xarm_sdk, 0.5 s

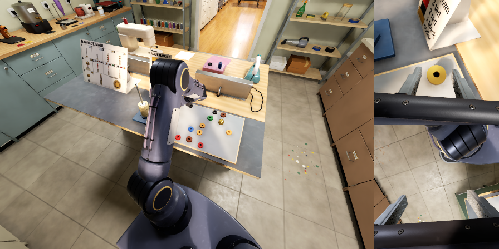R 179 -280 350, 0 0 -100, 0 100 0, 110. L 542 466 63, 11 70 -71, 99 -17 -1, 54. Camera 33 43 653, 51 36 -78, 57 -82 0
right.set_servo_cartesian([179.0, -279.6, 349.6, -180.0, -0.1, -180.0])
right.set_gripper_position(850)
left.set_servo_cartesian([541.6, 465.6, 63.5, -179.5, -45.1, 80.0])
left.set_gripper_position(418)

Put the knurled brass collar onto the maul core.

right.set_servo_cartesian([179.3, -279.2, 349.7, -180.0, -0.1, -180.0])
left.set_servo_cartesian([544.4, 479.8, 27.6, -179.9, -44.8, 79.8])
left.set_gripper_position(380)
